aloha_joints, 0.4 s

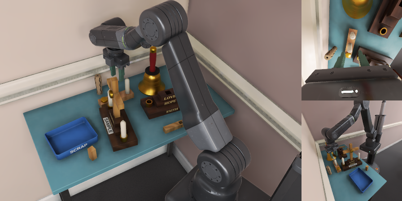R joints 3 47 66 0 67 86, 650 -96 150, 0 0 -100, -100 -2 0, 40. Torso joints 449. Camera -128 536 971, 49 -53 -70, -72 -70 3
[0.051, 0.817, 1.150, -0.004, 1.173, 1.502, 0.37, 0.449]

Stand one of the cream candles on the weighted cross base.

[0.041, 0.845, 1.129, -0.003, 1.167, 1.489, 0.37, 0.449]
